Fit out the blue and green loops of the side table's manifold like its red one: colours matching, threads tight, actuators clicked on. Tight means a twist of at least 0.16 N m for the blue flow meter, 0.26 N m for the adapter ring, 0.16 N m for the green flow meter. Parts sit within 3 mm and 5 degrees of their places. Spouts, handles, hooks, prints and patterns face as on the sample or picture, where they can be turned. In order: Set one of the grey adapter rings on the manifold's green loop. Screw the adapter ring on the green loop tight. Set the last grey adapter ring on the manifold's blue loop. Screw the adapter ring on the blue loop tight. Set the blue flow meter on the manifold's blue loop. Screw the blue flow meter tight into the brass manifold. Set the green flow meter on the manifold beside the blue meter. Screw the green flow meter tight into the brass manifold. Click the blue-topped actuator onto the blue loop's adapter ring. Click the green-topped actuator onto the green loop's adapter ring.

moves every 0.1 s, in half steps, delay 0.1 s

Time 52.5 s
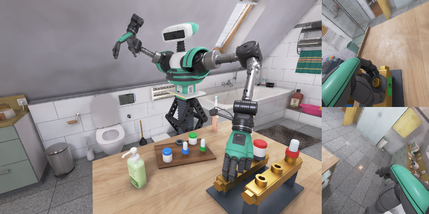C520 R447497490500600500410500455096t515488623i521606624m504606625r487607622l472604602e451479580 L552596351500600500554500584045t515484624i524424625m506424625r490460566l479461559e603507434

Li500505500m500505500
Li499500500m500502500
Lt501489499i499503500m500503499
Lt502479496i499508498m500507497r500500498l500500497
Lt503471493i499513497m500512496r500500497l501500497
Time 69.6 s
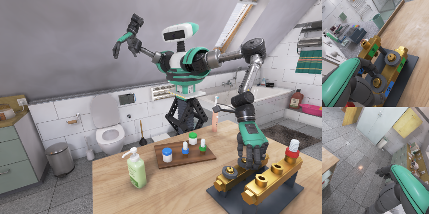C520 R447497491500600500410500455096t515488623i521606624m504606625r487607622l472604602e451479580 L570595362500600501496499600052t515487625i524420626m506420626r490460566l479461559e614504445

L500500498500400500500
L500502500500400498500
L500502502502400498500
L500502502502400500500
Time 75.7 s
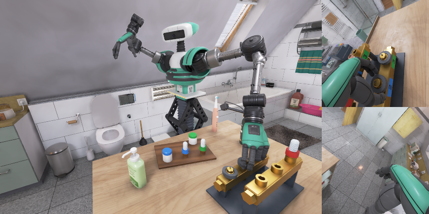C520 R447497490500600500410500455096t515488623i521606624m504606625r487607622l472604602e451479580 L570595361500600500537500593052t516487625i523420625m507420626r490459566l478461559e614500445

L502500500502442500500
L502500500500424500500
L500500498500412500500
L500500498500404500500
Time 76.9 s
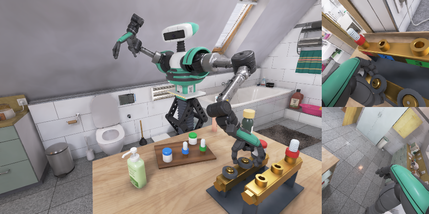C520 R447497490500600500410500455096t515488623i521606624m504606625r487607622l472604602e451479580 L570596361500600499401500513052t516487625i523420625m507420626r490459566l478461559e594516428

Lt500495500i500505500m500506500
Lt500499500i500505500m500506500
Lt500498500i500501500m500502499
Lt500493499i500502500m500503499r500500498l501500499
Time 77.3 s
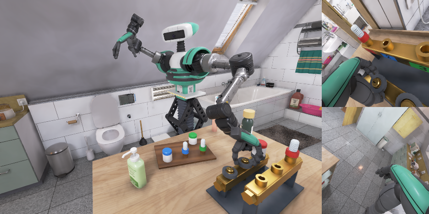C520 R447497490500600500410500455096t515488623i521606624m504606625r487607622l472604602e451479580 L570596361501600500400501506043t515484625i524426626m507426626r490459566l478461559e591518427

Lt500490498i500502499m499503498r500500497l501500497
Li500503499
L500498500500514500500t500490498i500505499m500506498r500500497
L500498500500542500500t500491499m500506499r500500497l501499498
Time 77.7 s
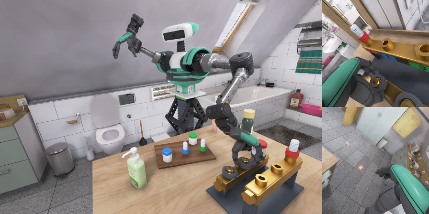C520 R447497490500600500410500456096t515488623i521606624m504606625r487607622l472604602e451479580 L570596361500600500400500507042t515482624i524425625m506426625r490460563l479461556e591518427

L502498500500570502500l501499498
L502498500500588502500r500500497l500499498e561470535
L500498500498596500500
L498498500498598500500m500504499r500499497l500500498
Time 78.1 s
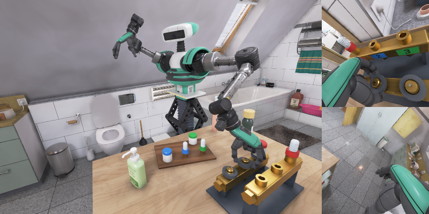C520 R447497490500600500410500455096t515488623i521606624m504606625r487607622l472604602e451479580 L570596361500600500417500556041t516482624i524426625m506427625r490460560l479460554e600513432

L500498500500598500500
L500498502500598502500i499504500r500499498l500499498
L500498502498596502500
L500498502498592502500r499499498
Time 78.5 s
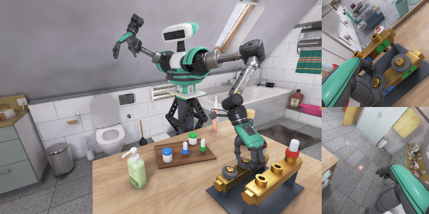C520 R447497490500600500410500455096t515488623i521606624m504606625r487607622l472604602e451479580 L570596361500600500475500597041t516482624i524426625m506426626r490459557l479459552e610505440

L500498500500582502500
L498498500500564502500
L500498500500548502500
L500498498498540500500
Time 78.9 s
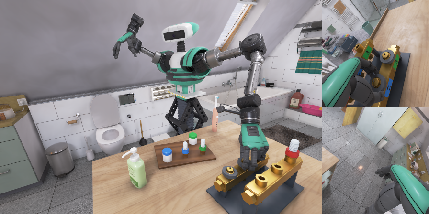C520 R447497490500600500410500455096t515488623i521606624m504606625r487607622l472604602e451479580 L570596361500600501529499596041t516481624i524425626m506426626r490458556l478459551e612499444

L500498498498538500500e524534514
L502498500498542500500t498491499i499505499m501506499r500499500l500500499
L502498500498552500500
L502498500500560498500
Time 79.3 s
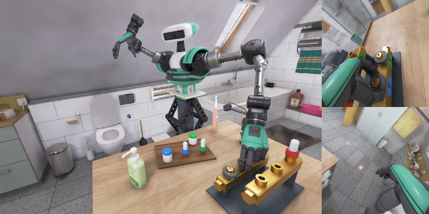C520 R447497491500600500410500455096t515488623i521606624m504606625r487607622l472604602e451479580 L570596361500600500556500583041t516482625i524425626m506426626r490458556l478458551e615505446

L500498502500564498500
L500500502500576500500
L500500502500586500500t498493499i499504500m500504499
L502500500498586500500t500497500i500501500m500502500
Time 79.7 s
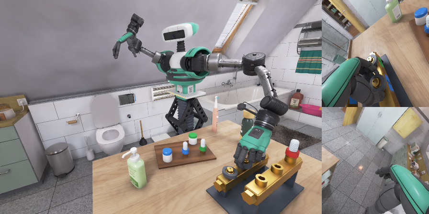C520 R447497490500600499410500455096t515488623i521606624m504606625r487607622l472604602e451479580 L570597362500600501589500545041t515482625i524425626m507426626r490457556l478459551e616519445

L502500500498574500500t501500500i500499500m500499500
L500498500498546498500t501501500i500499500m500499500
L500498500500518498500t500502500i500498500m500498500
Lt500503500i500498500m500498500
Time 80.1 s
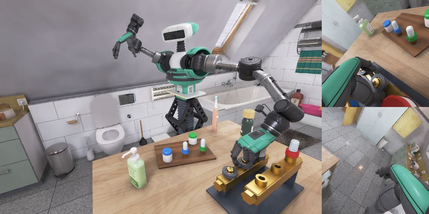C520 R447497490500600500410500455096t515488623i521606624m504606625r487607622l472604602e451479580 L570597361500600500600500503044t516483625i524424626m506425626r490457556l478459551e607523437

L502498502500500500500t500505500i500495500m500495500r500500501l500500501
Lt499503500i500497500r500502503l500501503
L500500500m500497499r500503504l501503504
L500500500500496500500t499499500r500501505l501501504
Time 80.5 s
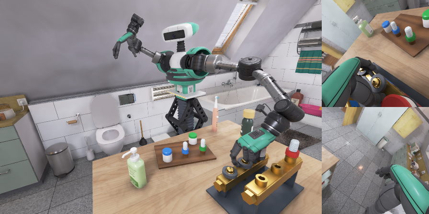C520 R447497491500600500410500455096t515488623i521606624m504606625r487607622l472604602e451479580 L570596362500600500600500503053t516487625i524420626m506420626r490458558l478459552e606523437

L500500500500474500500m500500499r500501504
L500496500500448500500l500500502e546500540
L502494502500424500500r500500502l500500502
L502494502500410502500r500500502
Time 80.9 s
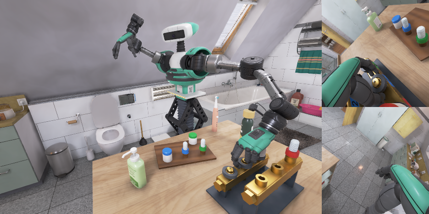C520 R447497490500600500410500455096t515488623i521606624m504606625r487607622l472604602e451479580 L570596361501600500596499528052t515486625i524420626m506420625r490460563l478460556e611523440

L500494500500416502500r500500502l501500502
L498496500500428502500r500500502
L498498500500436500500r500500502l500500502
L498498500500444500500l500500501
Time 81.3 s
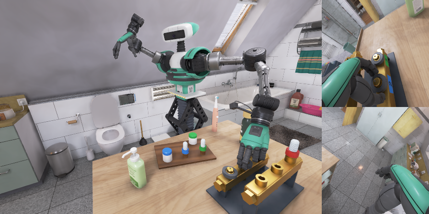C520 R447497491500600500410500455096t515488623i521606624m504606625r487607622l472604602e451479580 L570595362501600500565500576052t515486625i524420626m506420625r490460565l479461558e618514448

L498500500502450502500l500500501
L498502502502454502500e476458486
L498500502502454502500
L500498500502448500500
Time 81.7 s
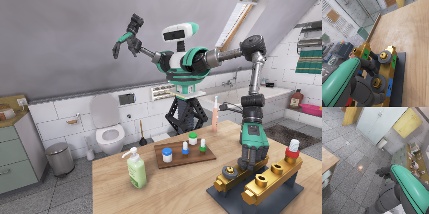C520 R447497490500600500410500455096t515488623i521606624m504606625r487607622l472604602e451479580 L570595362500600500534500594052t515486625i524420626m506420625r490460566l478461559e613500445

L502500500502432500500
L500500498500418500500
L500500498498408500500e484536475
L500500498500402498500
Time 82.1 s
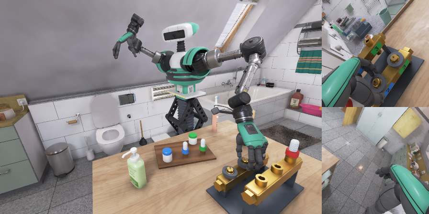C520 R447497491500600500410500455096t515488623i521606624m504606625r487607622l472604602e451479580 L570595361500600500483500599052t515486625i524420626m506420625r490460566l478461559e612502443

L500502498502400498500
L500502500502400500500
L502502502502400500500
L502502502502400498500
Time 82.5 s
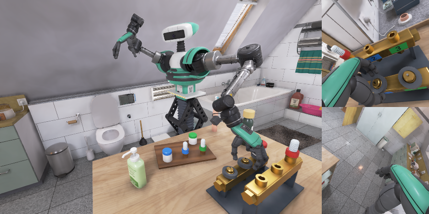C520 R447497490500600500410500455096t515488623i521606624m504606625r487607622l472604602e451479580 L570595361499600499422500563052t515486625i524420626m506420625r490460566l478461559e605510435

L500504502502410498500
L500506502502428500500t500497500i500503500m500503500
L500504502502458500500t500495500i500505500m500505500
Li500506499m500505500
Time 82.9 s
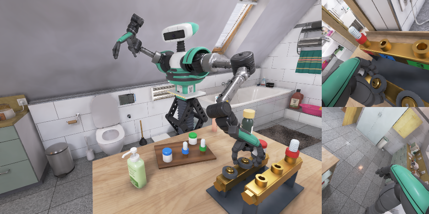C520 R447497490500600500410500455096t515488623i521606624m504606625r487607622l472604602e451479580 L570596361500600499400500509049t515485625i524421626m506421625r490460566l478461559e593517428

Lt500495499i500506499m500505500
L502498502500500500500t500500499i500506500m500501500
Lt500496499i500501500m500501500
Lt500491499i499502500m500503499r500500497l501500498
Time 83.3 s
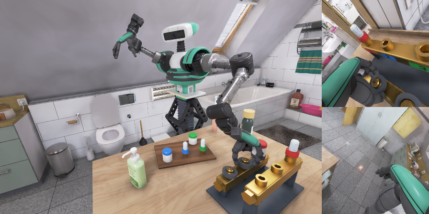C520 R447497490500600500410500455096t515488623i521606624m504606625r487607622l472604602e451479580 L570596361500600500400500506043t515484624i524426626m506425625r490460566l478461559e591518427

Lt500489499i499503499
L500498500500504500500i499504499m500504499r500500497l501500497
L500498500500530500500i500505499m500505499r500500497
L502500500500562500500r500500497l501500498
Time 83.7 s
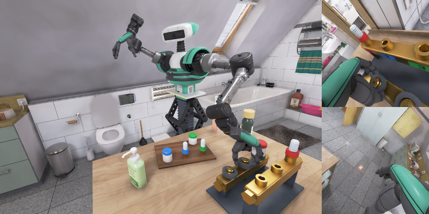C520 R447497490500600500410500456096t515488623i521606624m504606625r487607622l472604602e451479580 L570596361500600500400500510042t515482624i523425625m506425625r490460563l479461557e592517427

L502498500498588500500r500500497l500500498
L502498500498602500500m500504499r500500497l500500498e566466542
L500500500500608500500
L500498500500610500500r500499497l500499498
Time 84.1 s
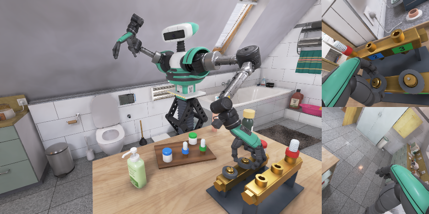C520 R447497491500600500410500455096t515488623i521606624m504606625r487607622l472604602e451479580 L570596361500600500427500568041t516482625i524426625m506426625r490460560l479460554e602511433

L500498500498610502500
L500498500498606502500
L500496500498584502500r500499498l500499498
L500498500498562502500
